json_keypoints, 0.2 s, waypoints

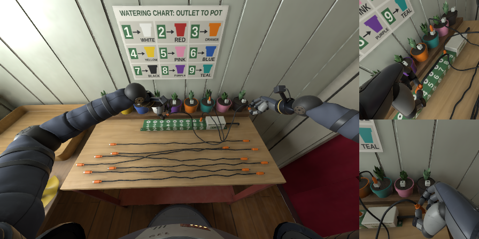R 577 -356 164, 18 53 -83, 95 -32 0, 2, tips 17 34 106, 18 58 108, 6 45 63, -10 43 55, -22 42 50. L 549 62 150, -9 -16 -98, -89 45 0, 3, tips 17 -34 106, 19 -58 108, 7 -45 63, -10 -43 56, -22 -42 51. Base. Head 0 48. Camera 129 0 591, 67 0 -74, 0 -100 0
{"right": {"points": [554.7, -419.2, 263.3, 566.3, -352.2, 163.8, 586.9, -359.2, 163.9], "thumb": [17.3, 34.4, 105.8], "index": [18.4, 57.7, 107.8], "middle": [6.4, 44.6, 63.0], "ring": [-9.7, 43.1, 55.5], "little": [-22.1, 42.0, 50.4]}, "left": {"points": [559.4, 81.2, 268.3, 538.9, 66.9, 150.4, 559.0, 56.7, 150.3], "thumb": [17.4, -33.9, 106.2], "index": [18.7, -57.6, 107.7], "middle": [6.6, -45.3, 62.8], "ring": [-10.0, -43.1, 55.8], "little": [-21.9, -41.9, 51.0]}, "base": [0.0, 0.0, 0.000], "head": [-0.002, 0.837]}

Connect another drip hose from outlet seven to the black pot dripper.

{"right": {"points": [572.5, -441.3, 261.4, 592.9, -366.5, 169.3, 611.4, -374.1, 169.4], "thumb": [18.2, 39.3, 104.2], "index": [19.3, 52.6, 105.1], "ring": [-9.8, 43.4, 55.4], "little": [-21.7, 42.0, 50.3]}, "left": {"points": [583.5, 39.5, 266.0, 560.4, 19.8, 149.4, 577.7, 9.7, 149.4], "thumb": [17.9, -40.5, 103.2], "index": [19.7, -51.2, 103.7], "middle": [6.6, -45.4, 62.8], "ring": [-10.2, -43.4, 55.5], "little": [-21.2, -41.0, 51.6]}}
